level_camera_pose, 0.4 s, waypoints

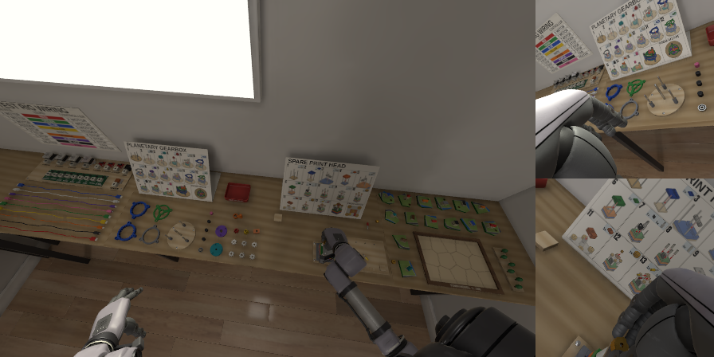R 251 855 207, 0 100 -1, 0 1 100, 11, tips 15 33 124, 22 59 125, 5 58 125, -11 40 61, -27 38 55. L -380 690 -34, 0 100 0, 47 0 -88, 96, tips 15 12 123, 26 -105 124, 5 -106 125, -16 -106 122, -40 -102 103. Base. Head -28 58. Camera 961, 0 85 53, 100 0 0
R563714302500600499500501600011t500500500i500500500m500500500r500500500l500500500 L405673242500600500547500412096t500500500i500500500m500500500r500500500l500500500 B500500500 E500500

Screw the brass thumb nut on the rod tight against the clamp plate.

R563714302500600500582500557000t501512496i500494498m500495498r500501496l500501497
